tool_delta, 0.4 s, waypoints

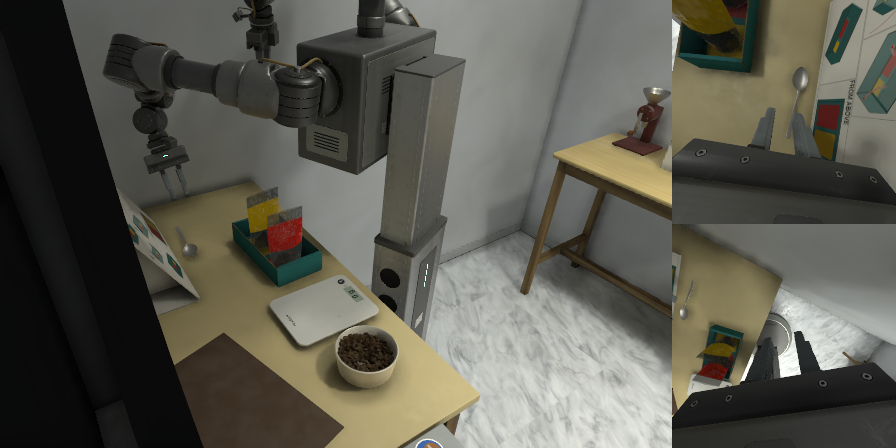R -202 386 1448, -1 99 14, 32 -12 94, 30. L -422 665 1188, 33 89 -32, -85 14 -50, 26. Base. Camera 808, 1 54 84, 100 -3 0

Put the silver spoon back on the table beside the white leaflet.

done
